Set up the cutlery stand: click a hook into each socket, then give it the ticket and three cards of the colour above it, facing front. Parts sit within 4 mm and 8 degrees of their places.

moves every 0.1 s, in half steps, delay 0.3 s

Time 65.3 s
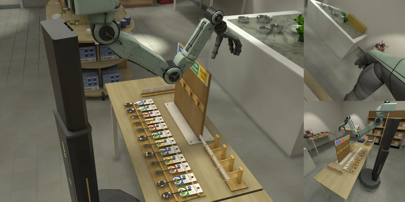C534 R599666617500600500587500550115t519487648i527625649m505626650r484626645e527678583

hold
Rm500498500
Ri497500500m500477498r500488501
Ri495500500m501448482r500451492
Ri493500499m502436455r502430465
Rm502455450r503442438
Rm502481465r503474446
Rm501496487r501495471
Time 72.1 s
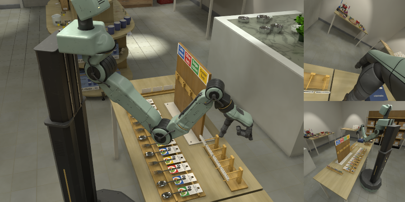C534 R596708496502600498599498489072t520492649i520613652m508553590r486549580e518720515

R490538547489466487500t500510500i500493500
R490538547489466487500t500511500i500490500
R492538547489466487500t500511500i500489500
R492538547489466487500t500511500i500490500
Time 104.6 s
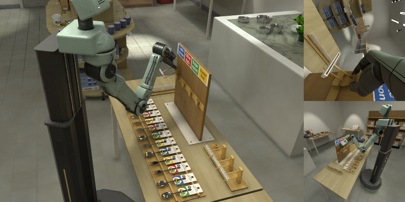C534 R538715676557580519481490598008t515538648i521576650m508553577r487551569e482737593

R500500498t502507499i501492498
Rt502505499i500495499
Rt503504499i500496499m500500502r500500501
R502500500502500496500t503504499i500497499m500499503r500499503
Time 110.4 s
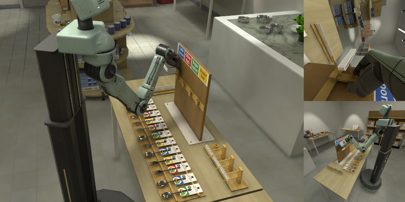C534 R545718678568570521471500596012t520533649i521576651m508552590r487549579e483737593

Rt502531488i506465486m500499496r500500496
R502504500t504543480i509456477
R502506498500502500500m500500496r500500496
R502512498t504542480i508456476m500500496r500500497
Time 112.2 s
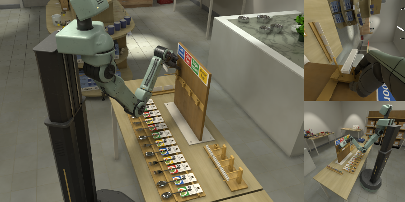C534 R545719678570569520474499597007t515539647i521575650m508554576r487552567e480739591

R502500500
R500496500
R500496500500500500500
hold
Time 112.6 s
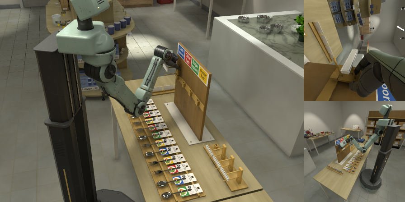C534 R545719678570569519474499597007t516539647i521575650m508554576r487552567e480739592

R500498498t507535486i508460481m500500499
Rt505528490i506466486m500501497r500501498
Rt503519494i504477492m500501498
R500500498500498502500t501507498i501492498m500500501r499500500
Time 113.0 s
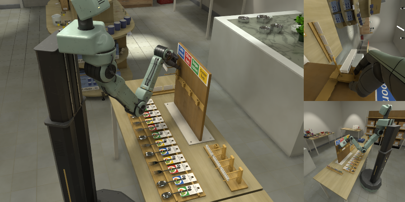C534 R545718678569569519474499597007t517539647i521575650m508554576r487552567e481738592

R502502498500496504500t500501499i500501500r500499502
hold
R502500500500500502500t500501500i500501500
R500500500t500499500
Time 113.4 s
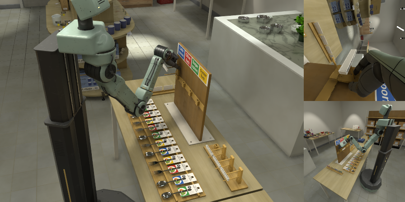C534 R545718678569570520474498596009t516537648i521575651m508555574r486552566e481738592

Rt500498500i500502500
Rt501494500i499505499m500500502r500499503
Rt502493501m500496505r500498507
Rt502496501i499502499m500498509r500497508
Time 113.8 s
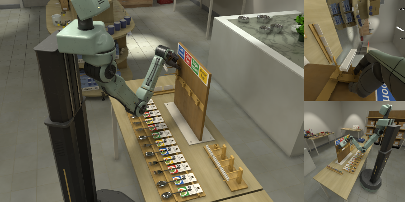C534 R545719678568571521473498596011t517536648i521578651m508554576r486551568e482738592

R500500500m500498509r500498507
Ri500499500m500500503r500499505
Rt501501500m499500503
R500498500m499500503r500500502
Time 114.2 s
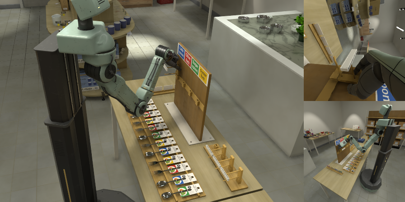C534 R545719678568571521473498596018t518530648i520583650m508551581r487549574e482738592

R500494500500498500500m500500503
R500486500m500501502
R500478500498498498500
R498472500498496498500m500501501
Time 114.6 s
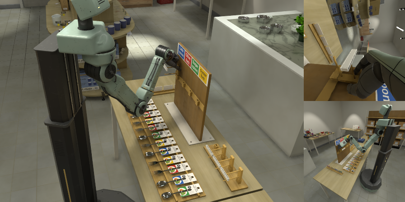C534 R545718678568571521473498596017t519530648i520582650m508551587r487548579e482738592

R498470500498496500500m500501501
R500474500498498500500
R500484500
R500492500t500503500i500497500
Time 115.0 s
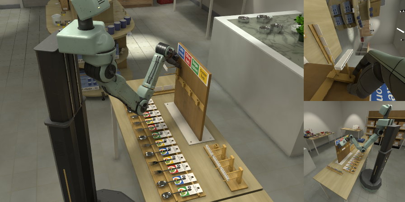C534 R545714678568570522471499596017t519530648i520582650m508552589r487548580e484736594

Rt500504500i500495500
R500502500t500504500
Rt500504500i501495500
R500502498500498500500t500503500i501495500
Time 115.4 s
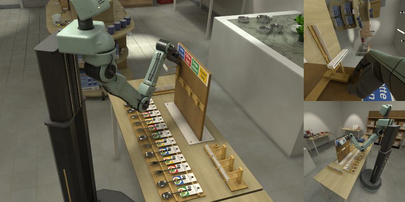C534 R545710678567571521470500595017t519531648i520582650m508552589r487548580e486733596

Rt500503500i501495500
Rt500503500i500495500
Rt500504500i500495500
Rt500504500i500495500
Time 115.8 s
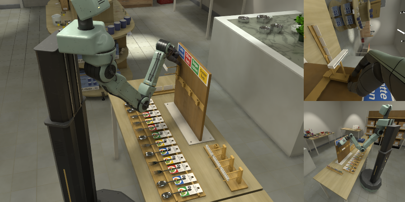C534 R545710678567571522469500595009t520536648i521575650m508552590r487548580e486734596

Rt500504500i501495500
Rt500504500i501495500
Rt500504500i501495500
Rt499504500i500496500
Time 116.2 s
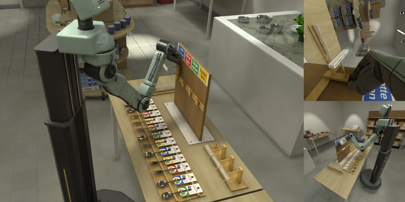C534 R545710678567571522469500595001t520540648i521569650m508552590r487548580e486734596

Rt500504500
Rt500504500
Rt500505500
Rt501510497i502488496m500500499r500500499
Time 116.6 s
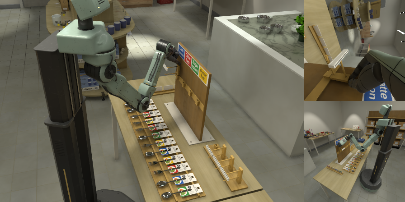C534 R545710678567571522469500595000t520545649i522564651m508552590r487548580e486734596

R500500502t502516494i503482493m500499496r500500496
R500504502t501507497i502492497
R500510502t500502499i501497499m500500496r500500496
R500514502500496500500m500500496r500500497
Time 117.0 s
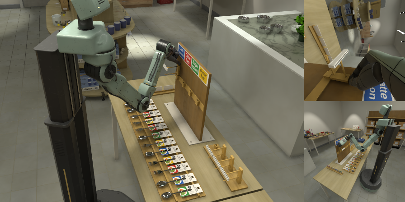C534 R545710678567571522469500595000t519548649i522563651m508552589r487548579e486734596

R500518500498494500500m500500496r500501497
R502522500498494502500i501498499m500501497
Rm500501499r500501499
R502522502496498502500
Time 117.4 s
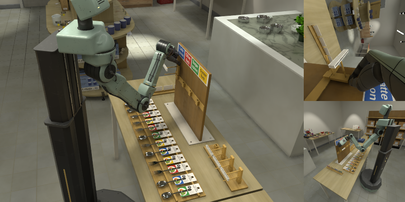C534 R545711678568570523468499595000t519547649i523562650m508552584r487548574e485734595

Rt500502499
hold
Rm500500501
R502520502498500504500r500500501
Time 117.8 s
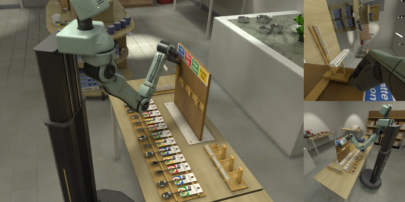C534 R545711678567569526465499594000t519547648i522563650m508553581r487549572e486734594

R502518500500500504500
R504516500505500506500
R504512500511500509500
R502510498513498509500
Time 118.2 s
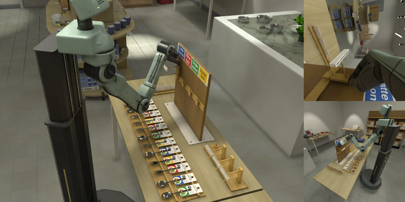C534 R544711678567569527465497594000t519547648i522562650m508553582r487549573e486735594

R502508498507492505500
R502508500502488502500t502518493i503482493
R502508500500490502500t505534484i507466483m500500499r500500499
R502508500498494502500t506543476i509456473m500500497r500501497
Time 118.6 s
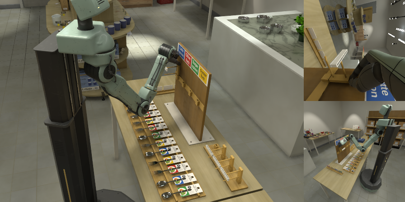C534 R545711678563570533464488593000t519547648i523562650m508553582r487549573e486737591

Ri509458474m500500496
Rt507541477r500501497
Rm500501497r500501497
Rt508541478i509458474
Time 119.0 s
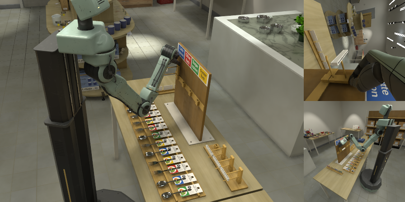C534 R545711678561570537459487590000t518550647i523560650m508553580r487550571e487736590

R502510502m500501498
R502512502500498500500
R502518502498496500500t507534482i508464479m500501497r500501497
R502528500498494502500t505527487i506471485m500501497
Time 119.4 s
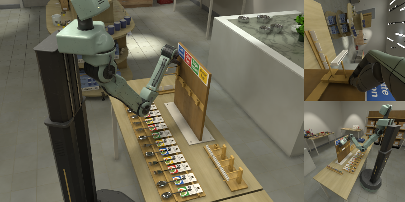C534 R545711678561570537459487590000t518550647i523561650m508554577r486551568e487736590

R504532502498494502500t504519491i505478490m500501497r500501497
R504536502496496502500t503512494i504486494m500501497r500501497
Rt502504498i503494498m500501497
R502536504t501498499i501500500m500500499r499501500
